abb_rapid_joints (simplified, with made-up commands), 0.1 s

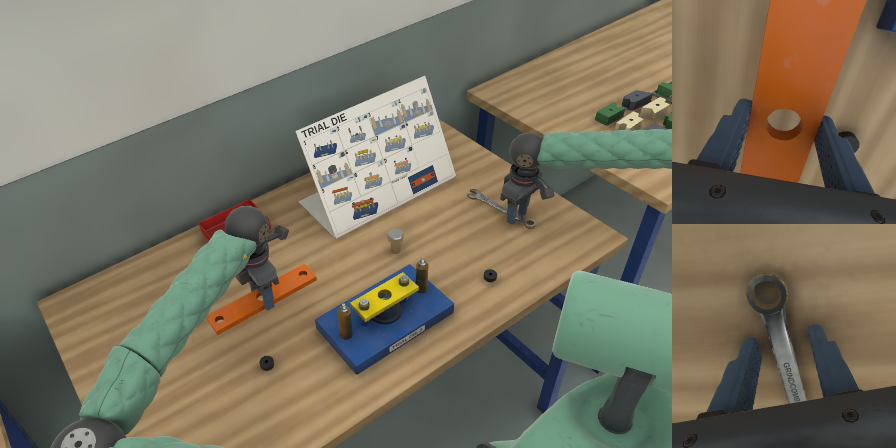R joints 117 60 -125 107 99 -76 24, 744 -402 16, 0 0 -100, -30 95 -1, 40. L joints 98 58 -91 111 -84 94 -28, 724 312 100, 0 0 -100, -98 -17 0, 52. Torso joints 499. Base. Camera -199 480 1147, 68 -27 -68, -42 -91 -7
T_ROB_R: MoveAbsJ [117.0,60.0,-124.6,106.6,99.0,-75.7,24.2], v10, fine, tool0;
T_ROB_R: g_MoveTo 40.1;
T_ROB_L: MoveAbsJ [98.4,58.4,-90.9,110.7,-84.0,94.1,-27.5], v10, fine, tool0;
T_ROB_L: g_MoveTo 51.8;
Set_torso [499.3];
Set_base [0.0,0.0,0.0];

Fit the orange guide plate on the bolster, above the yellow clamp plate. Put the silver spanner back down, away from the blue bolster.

T_ROB_R: MoveAbsJ [117.2,60.2,-124.2,106.7,99.3,-76.0,23.8], v20, fine, tool0;
T_ROB_L: MoveAbsJ [98.8,58.3,-90.6,110.6,-83.6,94.6,-27.5], v30, fine, tool0;
T_ROB_L: g_MoveTo 41.8;
Set_base [0.0,0.1,0.0];
